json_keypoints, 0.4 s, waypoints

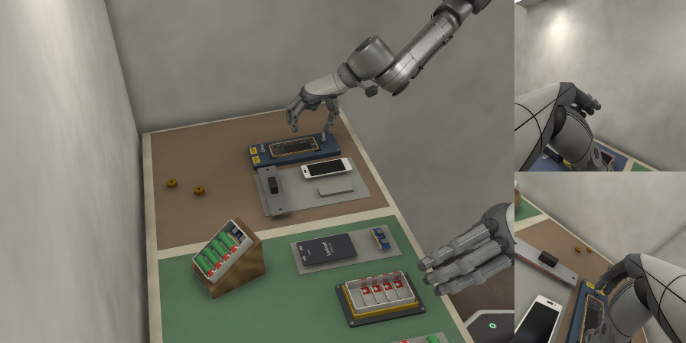R 250 -575 106, 14 -20 -97, 76 -61 23, 64, tips 12 11 134, 26 90 136, 7 91 135, -11 43 71. L 610 68 341, 53 -61 -59, -85 -35 -40, 104, tips 9 10 133, 25 -112 135, 7 -113 135, -11 -113 131. Base. Camera 1149 425 944, -48 -66 -58, -76 64 -10
{"right": {"points": [233.6, -551.2, 222.6, 218.7, -549.3, 96.4, 282.0, -600.4, 115.9], "thumb": [12.1, 10.8, 133.9], "index": [25.7, 90.3, 135.6], "middle": [7.3, 91.1, 135.1], "ring": [-10.7, 43.4, 71.4]}, "left": {"points": [546.4, 141.3, 411.1, 557.9, 46.5, 315.6, 662.6, 89.5, 365.7], "thumb": [8.8, 9.9, 133.1], "index": [24.9, -112.5, 134.8], "middle": [6.5, -112.5, 135.3], "ring": [-11.3, -113.2, 131.3]}, "base": [0.0, 0.0, 0.000]}

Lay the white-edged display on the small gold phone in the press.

{"right": {"points": [227.7, -516.7, 219.6, 207.5, -544.1, 97.2, 289.7, -547.9, 113.2], "thumb": [12.4, 11.5, 133.9], "index": [25.7, 89.6, 135.6], "middle": [7.3, 91.6, 135.0], "ring": [-10.7, 43.1, 70.8]}, "left": {"points": [546.8, 140.9, 411.0, 558.2, 46.3, 315.3, 662.9, 89.3, 365.4]}, "base": [-0.1, 0.2, 0.000]}
